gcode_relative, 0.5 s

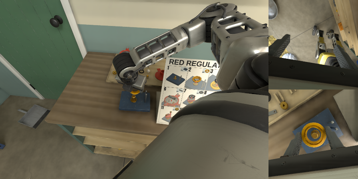R 372 -288 908, 16 -34 -93, -91 -42 0, 58. L 292 278 1247, 0 0 -100, 0 -100 0, 110. Base. Head -41 51. Camera 98 -49 1342, 48 -41 -77, -65 -76 0

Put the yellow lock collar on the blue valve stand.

T1 G91 G1 X-2.5 Y8.5 Z-19.1 A0.0 B0.0 C0.0 S48.2
